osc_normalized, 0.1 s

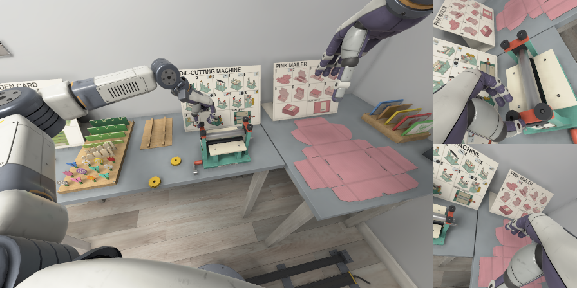R 479 -139 405, 0 0 -100, 100 0 0, 96, tips 15 -12 123, 21 106 124, 4 106 125, -13 107 122, -28 104 102. L 582 172 171, -1 0 -100, -64 77 1, 33, tips 26 -18 125, 24 -66 125, 6 -67 125, -10 -40 66, -22 -39 59. Base. Camera 126 16 541, 67 16 -72, 23 -97 0

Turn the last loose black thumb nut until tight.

[0.000, 0.000, 0.000, 0.000, 0.000, 0.000, -1.00, 0.000, 0.000, 0.000, 0.000, 0.000, 0.000, 0.000, 0.000, 0.000, 0.000, 0.000, 0.000, 0.000, 0.000, 0.000, -0.115, 0.010, 0.003, -0.001, 0.001, 0.038, 0.46, 0.004, -0.008, -0.007, 0.000, 0.000, 0.000, 0.000, 0.000, 0.000, 0.000, 0.000, 0.000, 0.000, 0.000, 0.000, 0.000, 0.000, 0.000]
